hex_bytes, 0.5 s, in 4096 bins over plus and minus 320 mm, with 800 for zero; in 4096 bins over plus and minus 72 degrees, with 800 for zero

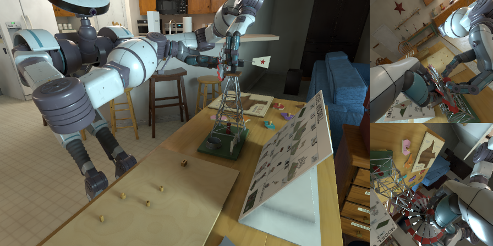R 124 160 896, 89 4 -45, 42 30 85, 16, tips 21 39 153, 34 75 154, 9 75 155. L 185 152 866, -2 100 -6, 43 7 90, 21, tips 22 -36 153, 30 -77 155, 5 -78 155. Camera 491, -1 44 90, 100 2 0

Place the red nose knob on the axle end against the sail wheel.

8028038027CE812D8FFDD800800800800800800800800800800800800800800800F23800800800800800800800800800
